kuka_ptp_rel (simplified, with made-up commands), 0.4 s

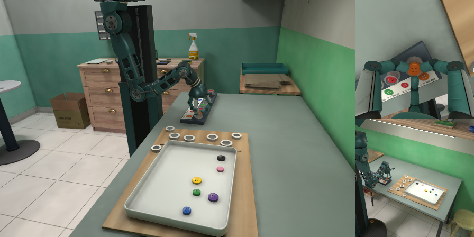R joints -86 7 117 17 -87 158, 74 379 48, 0 0 -100, 39 -92 0, 26, tips 0 -21 136, 18 10 136, -18 11 136. Torso joints 749. Base. Camera 1164 508 509, -89 -20 -41, -20 98 -4

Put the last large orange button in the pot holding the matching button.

GRIP(33.4)
SET_thumb({thumb_x 0.0, thumb_y -3.8, thumb_z 0.2})
SET_index({index_x 4.8, index_y 3.1, index_z 0.5})
SET_middle({middle_x -3.1, middle_y 2.6, middle_z 0.6})
